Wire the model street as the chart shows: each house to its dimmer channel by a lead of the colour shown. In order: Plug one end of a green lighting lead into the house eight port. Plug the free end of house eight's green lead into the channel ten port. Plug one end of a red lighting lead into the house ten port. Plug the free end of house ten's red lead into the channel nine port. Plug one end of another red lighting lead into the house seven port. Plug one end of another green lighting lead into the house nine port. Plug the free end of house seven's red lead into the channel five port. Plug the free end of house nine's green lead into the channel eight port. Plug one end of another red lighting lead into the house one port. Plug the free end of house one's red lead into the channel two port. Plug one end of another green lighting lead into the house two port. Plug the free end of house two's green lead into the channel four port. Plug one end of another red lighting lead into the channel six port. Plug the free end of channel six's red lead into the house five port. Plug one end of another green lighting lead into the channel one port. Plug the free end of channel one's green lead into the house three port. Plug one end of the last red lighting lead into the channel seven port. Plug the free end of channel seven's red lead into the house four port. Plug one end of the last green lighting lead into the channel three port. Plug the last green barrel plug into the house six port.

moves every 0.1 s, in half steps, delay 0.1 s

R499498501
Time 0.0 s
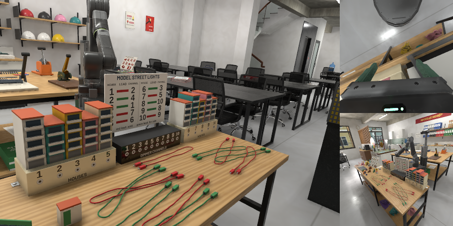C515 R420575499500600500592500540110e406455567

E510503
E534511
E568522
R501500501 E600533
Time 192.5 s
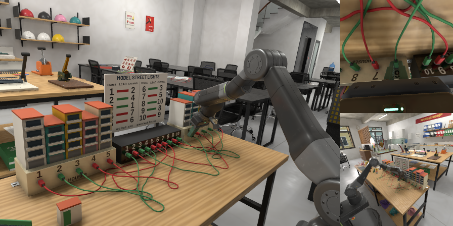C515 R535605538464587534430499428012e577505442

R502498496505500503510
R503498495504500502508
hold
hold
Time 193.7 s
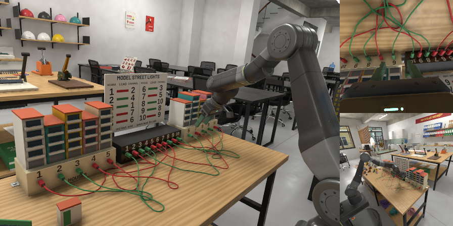C515 R546583521464586535430500428060e587487425

R549444402499500498540
R535460426499500498540
R522476451499500498540
R511488476497500500525
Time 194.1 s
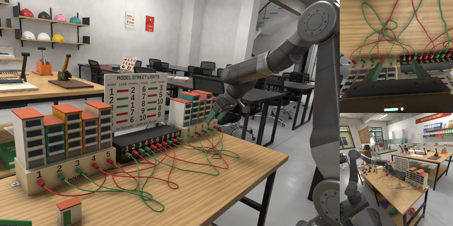C515 R555573503464586536430500428096e596476405

R505494491
R502498496
hold
hold
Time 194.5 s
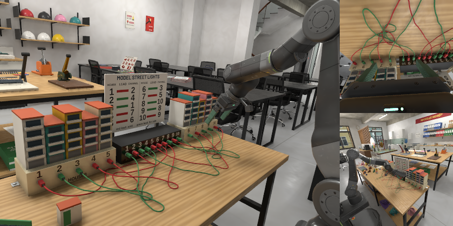C515 R556572501464587535430500428110e598475402

hold
hold
hold
hold
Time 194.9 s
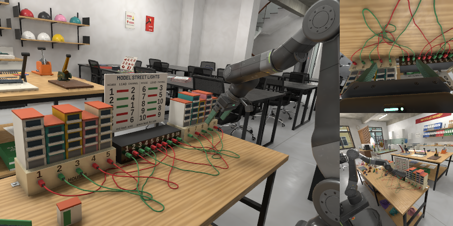C515 R556572501464587534430500428110e598475402

hold
hold
hold
hold
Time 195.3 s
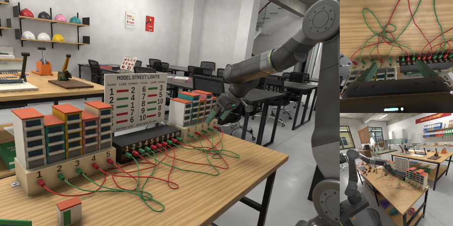C515 R556572501464587534430500428110e598475402

done
